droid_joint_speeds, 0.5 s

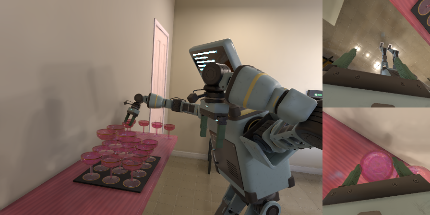R joints 105 73 -79 53 102 -76 -41, 529 -660 97, 41 16 -90, 34 -94 -1, 87. L joints 157 67 -102 121 -56 108 -122, 325 317 272, 0 0 -100, 0 -100 0, 110. Torso joints 468. Base. Camera 641 947 465, -22 -96 -14, -98 21 6

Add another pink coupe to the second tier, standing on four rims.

[0.16, 0.09, 0.08, 0.38, -0.14, -0.18, 0.34, 0.26, 0.00, 0.00, 0.00, 0.00, 0.00, 0.00, 0.00, 0.00, 0.000, 0.000, 0.000, 0.000]
